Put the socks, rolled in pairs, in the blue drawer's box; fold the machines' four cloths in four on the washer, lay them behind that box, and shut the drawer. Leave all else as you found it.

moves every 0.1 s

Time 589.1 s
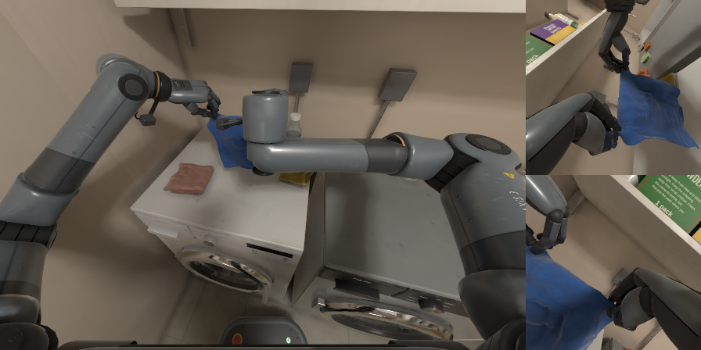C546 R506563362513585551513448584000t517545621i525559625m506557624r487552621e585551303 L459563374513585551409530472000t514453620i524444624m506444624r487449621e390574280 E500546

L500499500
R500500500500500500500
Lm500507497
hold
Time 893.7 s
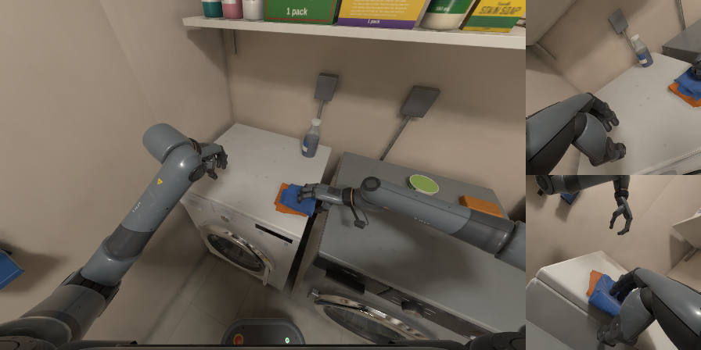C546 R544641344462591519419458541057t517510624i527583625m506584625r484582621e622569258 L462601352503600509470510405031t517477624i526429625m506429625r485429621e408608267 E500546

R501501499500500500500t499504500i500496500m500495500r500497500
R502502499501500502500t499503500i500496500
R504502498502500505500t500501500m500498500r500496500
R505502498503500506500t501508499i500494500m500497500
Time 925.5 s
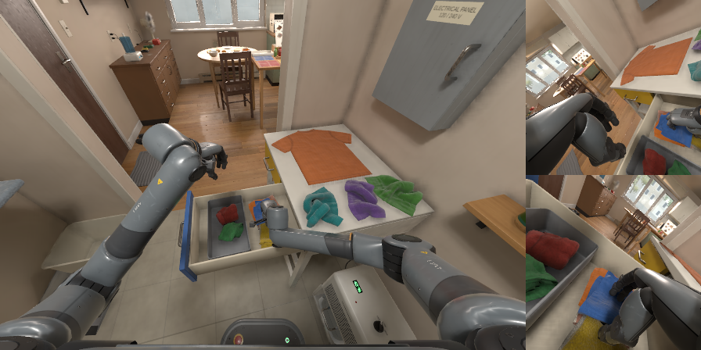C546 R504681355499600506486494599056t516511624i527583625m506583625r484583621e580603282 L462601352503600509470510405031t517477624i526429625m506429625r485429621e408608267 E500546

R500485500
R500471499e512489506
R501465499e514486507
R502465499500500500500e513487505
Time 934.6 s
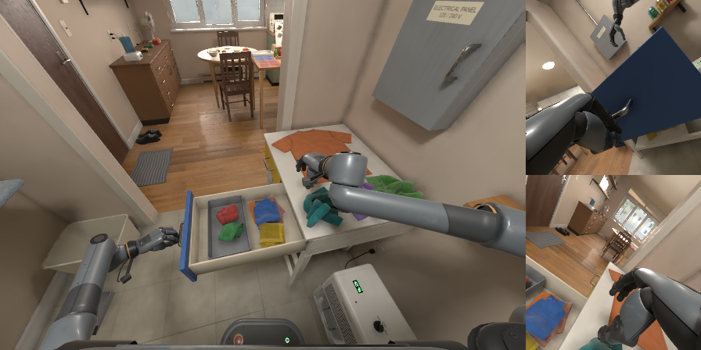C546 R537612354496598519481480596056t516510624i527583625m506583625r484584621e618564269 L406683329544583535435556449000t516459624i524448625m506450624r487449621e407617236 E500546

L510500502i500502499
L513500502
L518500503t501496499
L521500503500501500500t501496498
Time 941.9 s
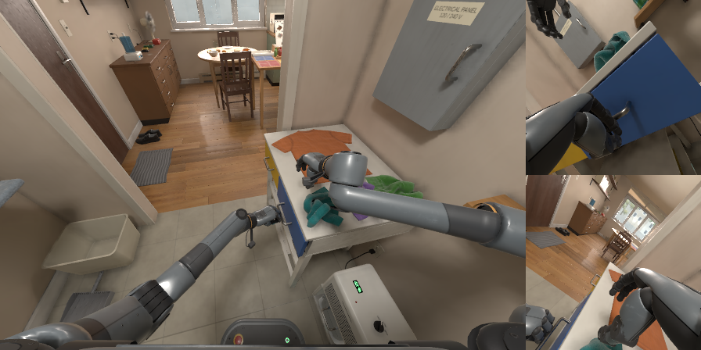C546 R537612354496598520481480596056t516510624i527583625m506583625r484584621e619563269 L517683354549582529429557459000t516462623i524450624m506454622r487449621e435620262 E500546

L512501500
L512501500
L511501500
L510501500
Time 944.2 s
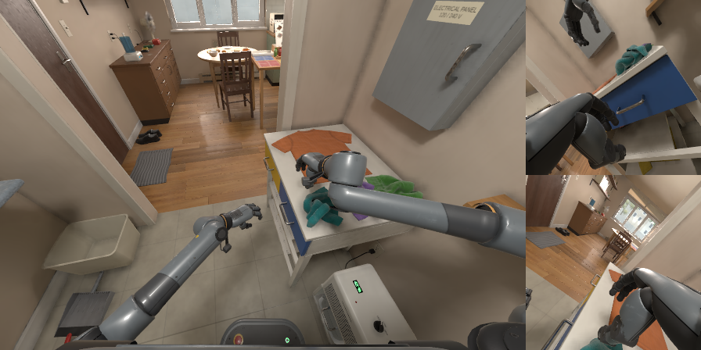C546 R537612354496598520481480596056t516510624i527583625m506583625r484584621e618564269 L489667344535589528431545444035t516480623i526428625m506428625r485428621e416620240 E500546

L487479494497495503500t500515500i501485500m500485500r499487500
R502500500 L487479495497495503500t500513500i501486500m500487500r499487500
L487479494497495503500r499491500
L486478494497495503500e504502486
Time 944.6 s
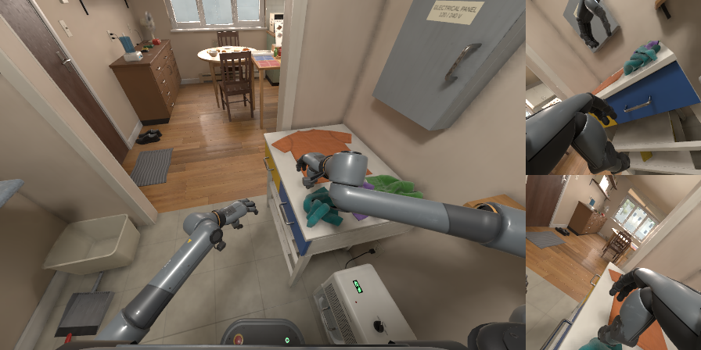C546 R537612354496598519481480596056t516510624i527583625m506583625r484584621e618563269 L482658341529592526433539437065t516494623i527412625m506412625r484413621e416621233 E500546

L486478494498495503500i500499500
L486479494497495503500
L486479494497495503500
L487480494497495503500
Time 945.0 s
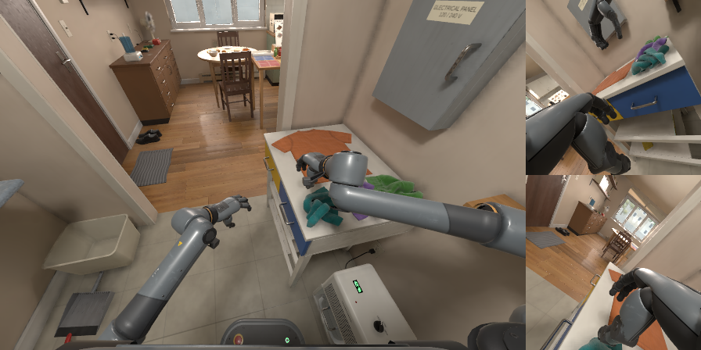C546 R537612354496598519481480596056t516510624i527583625m506583625r484584621e618563269 L476649338523594525437534430068t516496623i527411625m506411625r484411621e417621229 E500546

L492488496
L498496499
hold
L500500500
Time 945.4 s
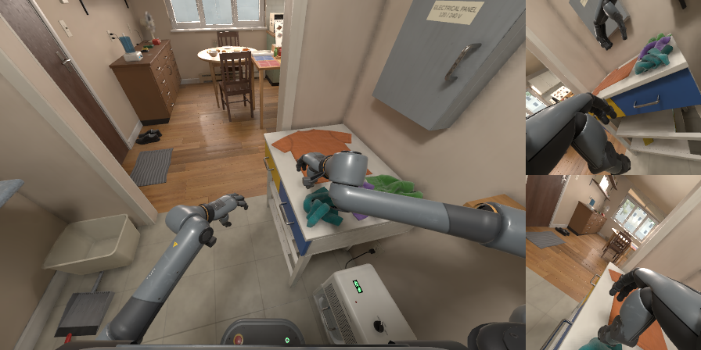C546 R537612354496598519481480596056t516510624i527583625m506583625r484584621e618563269 L474645337521595524439532428068t516496623i527411625m506411625r484411621e416621228 E500546

hold
hold
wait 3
R499500500
hold
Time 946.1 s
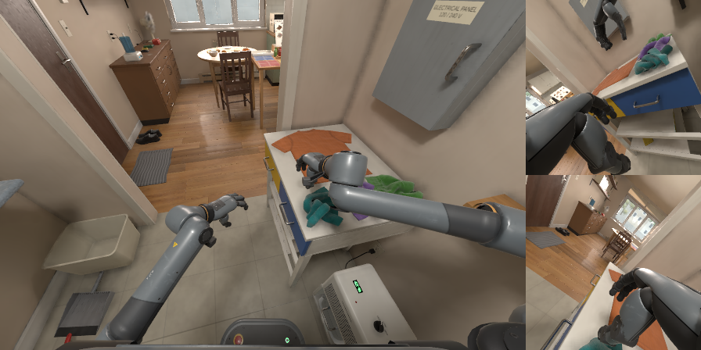C546 R537612354496598519481480596056t516510624i527583625m506583625r484584621e618564269 L474645337521595524438532428068t516496623i527411625m506411625r484411621e416621228 E500546

L499500500
hold
R501500500 L500500500
hold
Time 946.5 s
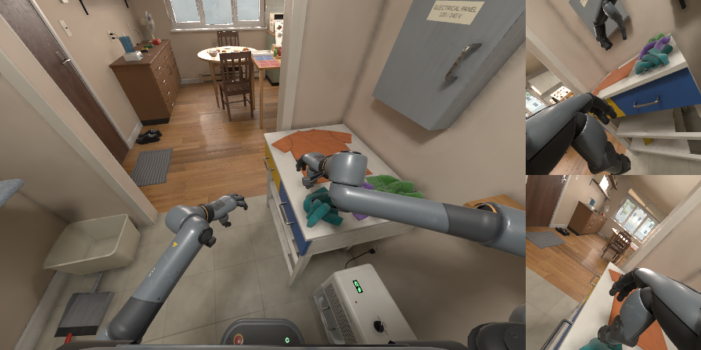C546 R537612354496598519481480596056t516510624i527583625m506583625r484584621e618563269 L474645337521595524438532428068t516496623i527411625m506411625r484411621e416621228 E500546

done
